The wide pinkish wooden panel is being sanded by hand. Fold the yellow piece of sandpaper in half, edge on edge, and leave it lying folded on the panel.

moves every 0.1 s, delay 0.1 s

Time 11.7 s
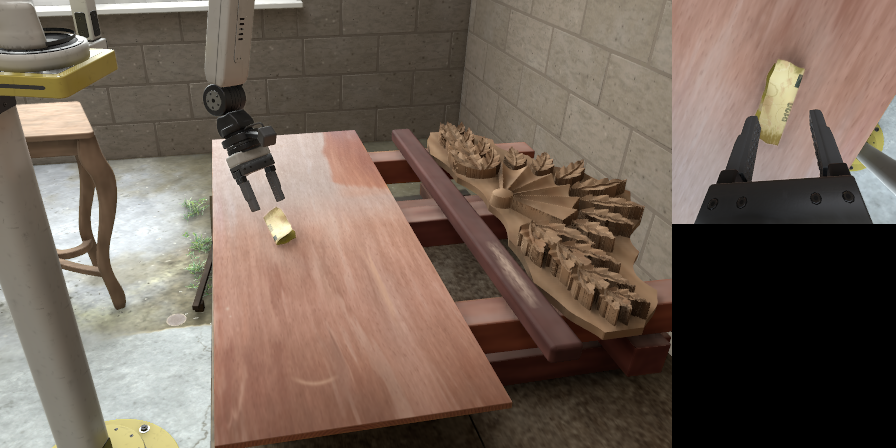C530 R472626481537585462428500430045

R496507511499500500460
R496513513500500500476
R496518513
R499518509
R501516504
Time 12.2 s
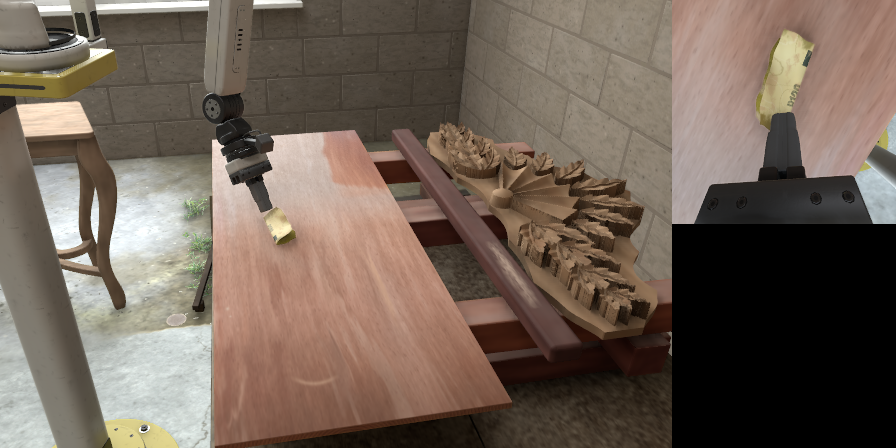C530 R470632487537584462428500430000

R501513501
R501510500
R500506500
R500503499
R499495499
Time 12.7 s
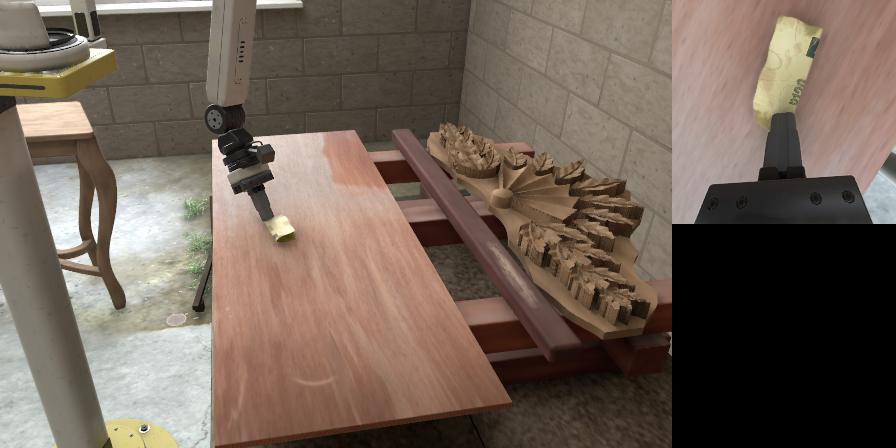C530 R470637488538584461428500430000

R499486497
R503485487
R507491476
R509497471
R509503473
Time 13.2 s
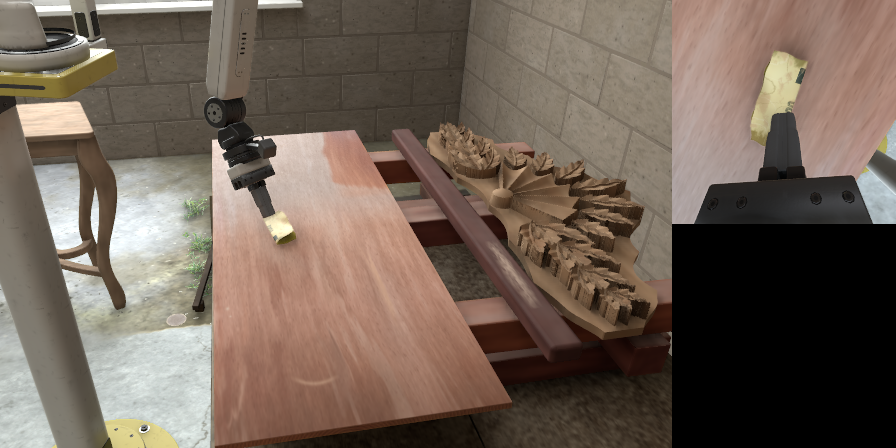C530 R472632481537585462428500430000

R507509484
R504513495
R502513500
R500510500
R500506501
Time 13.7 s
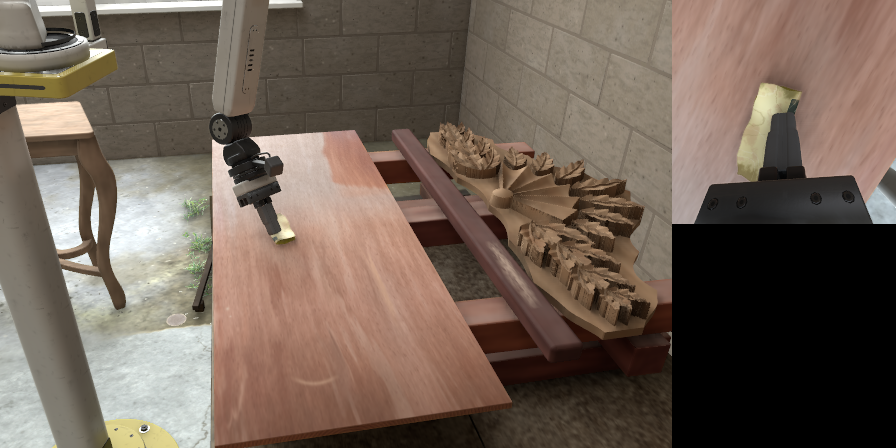C530 R475637475538584462428500430000

R500503500
R499495500
R499487498
R503487487
R506494478
